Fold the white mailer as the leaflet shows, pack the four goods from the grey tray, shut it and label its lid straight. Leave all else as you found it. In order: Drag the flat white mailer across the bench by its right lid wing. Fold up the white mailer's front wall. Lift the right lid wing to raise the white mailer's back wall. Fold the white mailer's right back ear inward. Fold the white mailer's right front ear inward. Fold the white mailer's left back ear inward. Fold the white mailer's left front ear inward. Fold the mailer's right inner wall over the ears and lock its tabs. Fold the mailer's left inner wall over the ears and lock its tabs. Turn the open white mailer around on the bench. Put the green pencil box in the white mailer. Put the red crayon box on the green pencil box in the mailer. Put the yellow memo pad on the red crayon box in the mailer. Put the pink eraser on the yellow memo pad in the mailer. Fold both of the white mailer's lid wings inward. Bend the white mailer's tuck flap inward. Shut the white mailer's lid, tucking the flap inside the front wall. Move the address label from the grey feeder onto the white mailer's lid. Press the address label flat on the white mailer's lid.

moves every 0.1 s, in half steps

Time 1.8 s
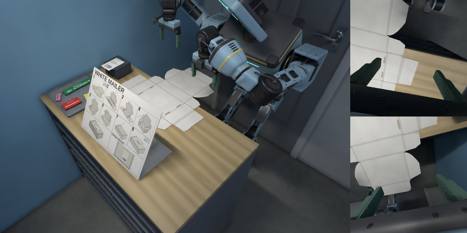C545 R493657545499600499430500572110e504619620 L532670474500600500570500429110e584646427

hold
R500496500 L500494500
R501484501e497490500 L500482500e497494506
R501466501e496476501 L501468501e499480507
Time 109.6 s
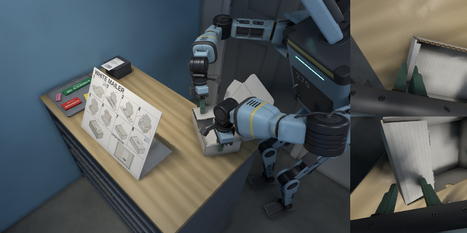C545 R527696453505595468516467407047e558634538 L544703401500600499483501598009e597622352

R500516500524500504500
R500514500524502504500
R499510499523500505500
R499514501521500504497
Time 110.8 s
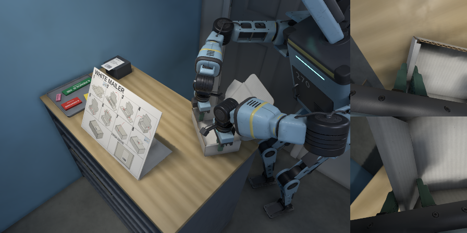C545 R527706455497599510517510402033e555630518 L544703402500600500483500598009e597622352

R494506506482498510500 L500500500500500500500
R493504507483500514500
R492502506489500523500
R489502506493500530500
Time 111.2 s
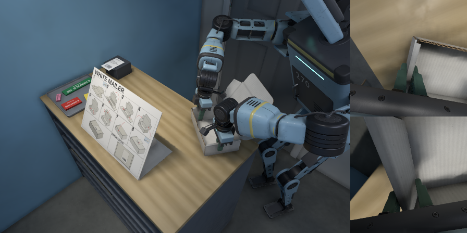C545 R526706455485599497517500401029e556630527 L544703402500600500482500598009e597622352

R487500504495500534500
R490500504496500527500
hold
R494502506501502504500
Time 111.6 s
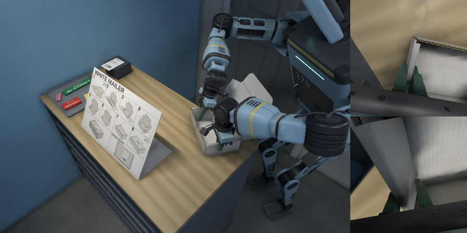C545 R525706455469595494518499402028e556630530 L544703402500600500482500598009e597622352

hold
hold
R500500500500500500500 L500500500500500500500
hold
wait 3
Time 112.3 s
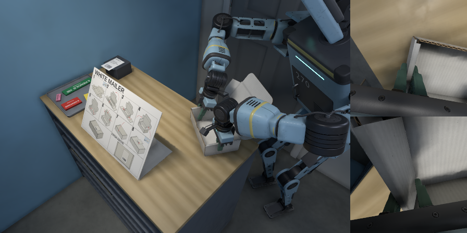C545 R525706455468595494517499402028e556630530 L544703402500600500481500598009e597622352

R492498503497500520500 L500500497500504500500
R486496506496500535490
R489498509496502527490 L503500497500504500500
R490500510500502511490
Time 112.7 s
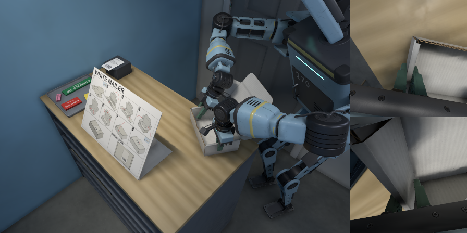C545 R524705455453588490518499402023e557630532 L544703402499600500482500598009e597622352

R492502509503502503490 L503502497
R494504509503502503490
R496504510503502503490
R496504510504504501491
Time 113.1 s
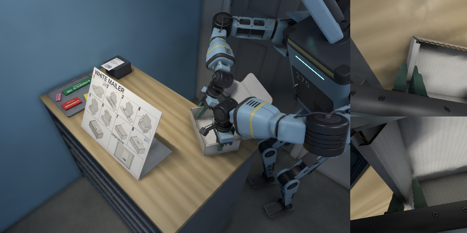C545 R523705456453587489518498402015e557630533 L544703402500600500482500598009e597623352

R494504509506504500492
R494504506506502500493
R494504506504502501493
R496504504503502500494
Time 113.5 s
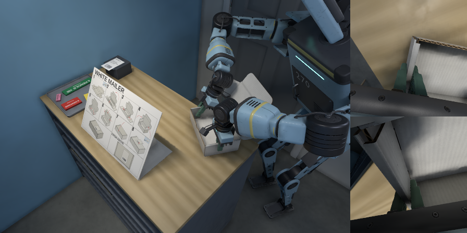C545 R523705456452587490518499402009e557630533 L544703402500600500482500598009e597623352

R497504503503502500495
R497506503507502501497
R497508506517502503500
R497514506518502504500
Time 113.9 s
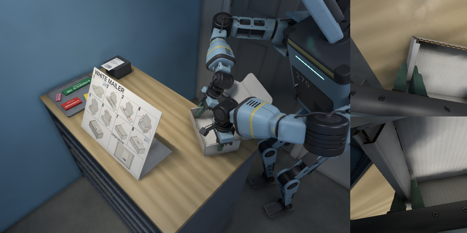C545 R523705456452587494518503402010e557630531 L544703402500600500482500598009e597623352

R499524504513504501497
R499534504507504501497
R499538504506502500497
R500534503
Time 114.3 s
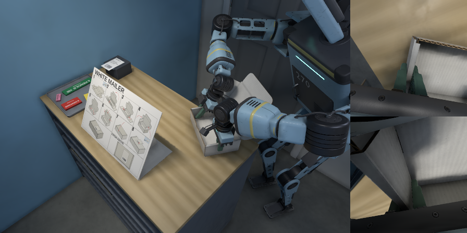C545 R523707457451587497518507402014e556631529 L544703402500600500482500598009e597623352

R499532501
R499538501
R497540503504502504506
R497542503
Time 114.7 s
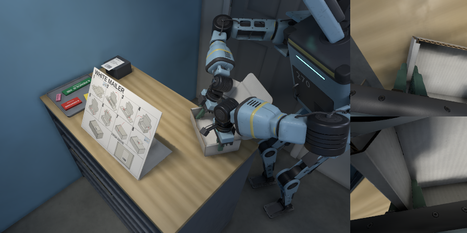C545 R523709457454589498518507402014e556631529 L544703402500600500482500598009e597623352

hold
hold
hold
R493530502503502511490
R493524502503502511514
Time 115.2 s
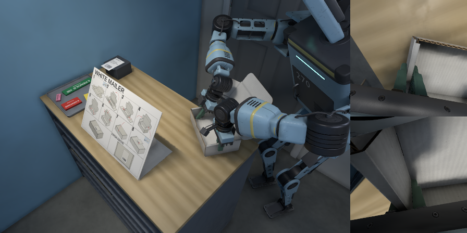C545 R524709457455589498518507402014e556632528 L544703402500600500482500598009e597623352

R493516502503502511513
R494510500502502510514
R496502499497500509500e500496500
R494492497492500506505
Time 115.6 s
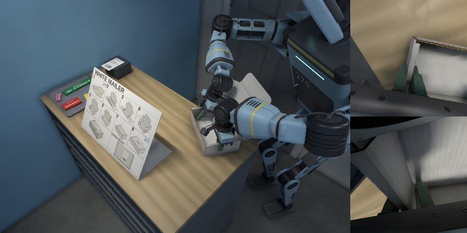C545 R523708457454589498518507402032e556631529 L544703402500600500482500598009e597623352

R496484496489502503500
R500474497490502499500
R518450501500500480500
R535428507507500462492
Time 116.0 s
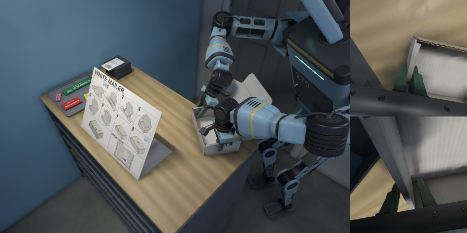C545 R525702457460591494517501401037e557627532 L544703402500600500483500599009e597623351

R537432508512502459500
R531450505515502464485
R525468502518502473500
R518482501521502479491
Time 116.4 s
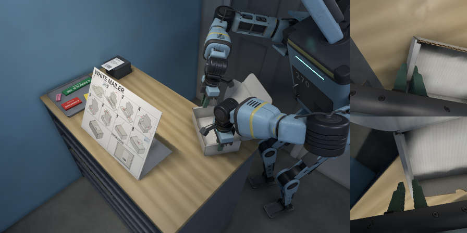C545 R532690458485599504517506402017e557621529 L544703402500600500483500599009e597623352

R516488501521502481500
R514492503520502483495
R509510503513502490500e497500472
R503528500e497508483
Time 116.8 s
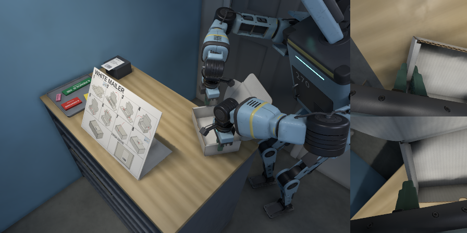C545 R535689458497599517517517403000e556620521 L544703402500600500483500599009e597622352

R501530501
R500524500
R500520500
R500524500
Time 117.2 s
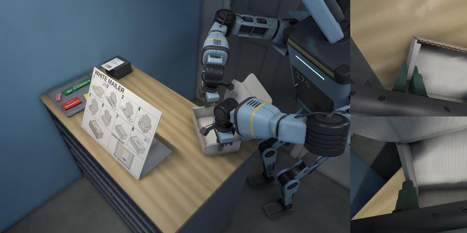C545 R535693458497599517516517403000e556622521 L544703402500600500483500599009e597622352

hold
R500522503
R500504503
R499486501499500499516
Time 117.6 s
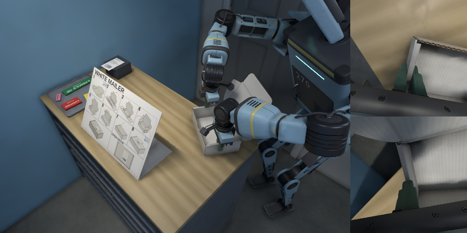C545 R535693458497598517517517403000e556622521 L544703402500600500483500599009e597622352

R496482501491500497500
R492486500482500496532
R492494500479500496500
R492496500479500496500
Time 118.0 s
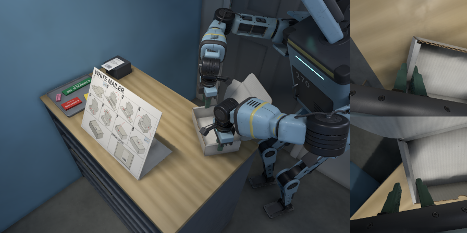C545 R533690458500600505517505402032e556623527 L544703402500600500483500599009e597622352

R494498500486500497500
hold
hold
hold
R500524500e499504496
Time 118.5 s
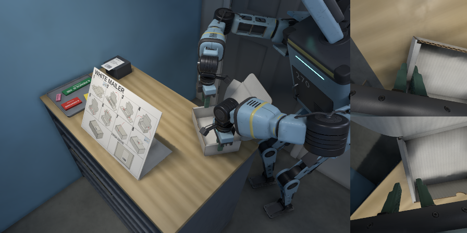C545 R533690458500600500517500401032e557624530 L544703402500600500483500599009e597622352

R501548499e497518494
R500556497e497524494
R500550497500500500489
R501530499
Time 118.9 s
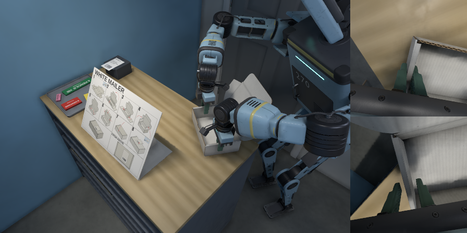C545 R532701458500600500517500401029e556628528 L544703402500600500483500599009e597622352

hold
R500500500
R499500501500500500490
hold
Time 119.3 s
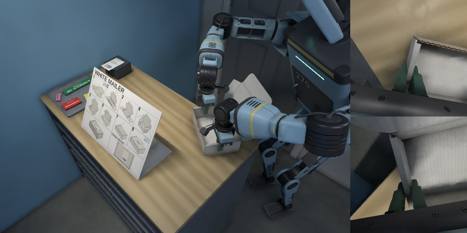C545 R533702458500600500517500401011e556629528 L544703402500600500483500599009e597622352

R500500500500500500489 L500500500500500500514
L500500500500500500507
hold
hold
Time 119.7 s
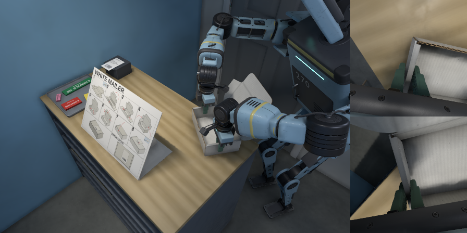C545 R533702458500600500517500401009e556629528 L544703402500600500483500599016e597622352

L500500500500500500516
hold
hold
hold
hold
